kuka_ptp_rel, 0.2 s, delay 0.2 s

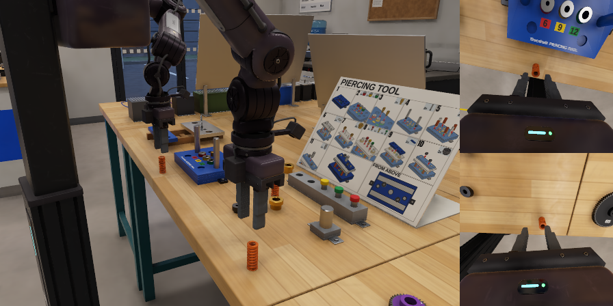R joints 76 123 -125 123 -45 -16 -97, 133 -461 95, 0 0 -100, -4 -100 0, 34. L joints 74 9 -121 121 -68 -30 18, 194 29 82, 0 0 -100, -4 -100 0, 34. Torso joints 908. Base. Camera -219 -888 403, 55 77 -33, 81 -58 -1

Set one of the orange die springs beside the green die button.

R: PTP_REL {A1 -0.11, A2 -0.10, A3 -0.33, A4 -0.30, A5 0.51, A6 0.10, A7 -0.28}
L: PTP_REL {A1 0.03, A2 0.08, A3 -0.02, A4 0.10, A5 0.03, A6 -0.04, A7 0.00}
